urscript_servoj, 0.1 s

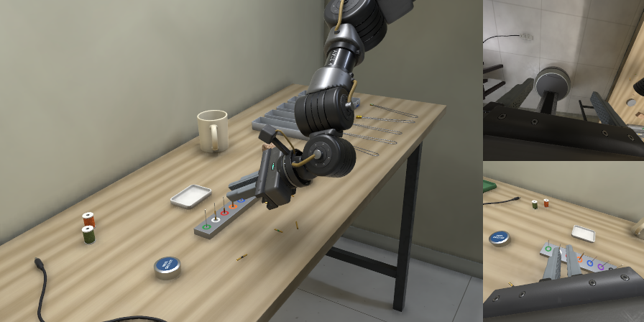R joints 45 43 -74 64 -33 -80 -53, 565 -594 84, 24 -85 -48, -83 -44 35, 12. L joints 125 -15 -131 85 -41 37 -166, 509 -53 367, 0 0 -100, 0 -100 0, 110. Torso joints 884. Camera 1218 -20 562, -69 -58 -43, -63 78 -5
servoj([0.7937, 0.7492, -1.2988, 1.1142, -0.5674, -1.4048, -0.9330]) # right
rq_move(227) # right
servoj([2.1770, -0.2637, -2.2825, 1.4878, -0.7192, 0.6472, -2.8904]) # left
rq_move(0) # left
set_torso([0.884])

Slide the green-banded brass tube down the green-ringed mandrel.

servoj([0.7886, 0.7591, -1.1653, 1.1529, -0.8791, -1.3667, -1.1520]) # right
servoj([2.1777, -0.2638, -2.2817, 1.4893, -0.7195, 0.6461, -2.8893]) # left
